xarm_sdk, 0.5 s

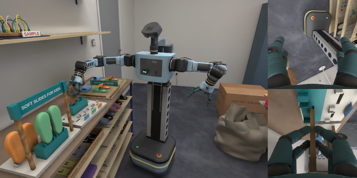R 628 -365 160, 61 10 -79, -17 98 0, 3, tips 19 -9 130, 19 10 131, -19 9 131, -19 -10 131. L 242 413 138, -13 -37 -92, 6 -93 36, 112, tips 19 66 131, 19 -66 131, -19 -66 131, -19 66 131. Base. Camera 1295 509 594, -81 -46 -37, -49 87 -2
right.set_servo_cartesian([627.9, -365.5, 159.9, -179.8, 38.1, -169.9])
right.set_gripper_position(22)
right.move_thumb(18.7, -8.9, 130.3)
right.move_index(18.6, 10.1, 131.0)
right.move_middle(-18.6, 8.9, 130.8)
right.move_ring(-18.6, -10.1, 130.5)
left.set_servo_cartesian([242.5, 413.1, 137.6, 158.6, 8.6, 0.6])
left.set_gripper_position(850)
left.move_thumb(18.6, 66.1, 131.0)
left.move_index(18.6, -66.1, 131.0)
left.move_middle(-18.6, -66.1, 131.0)
left.move_ring(-18.6, 66.1, 131.0)
base.move(0.0, 0.0, 0.0)

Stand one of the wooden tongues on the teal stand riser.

right.set_servo_cartesian([628.8, -366.4, 153.5, -180.3, 38.6, -169.7])
right.set_gripper_position(0)
right.move_thumb(18.7, 16.2, 115.3)
right.move_index(18.6, -30.7, 98.1)
right.move_middle(-18.6, -29.9, 97.9)
right.move_ring(-18.6, 27.9, 100.7)
left.set_servo_cartesian([242.3, 413.1, 137.7, 158.6, 8.6, 0.6])
base.move(-0.3, -0.1, 0.0)
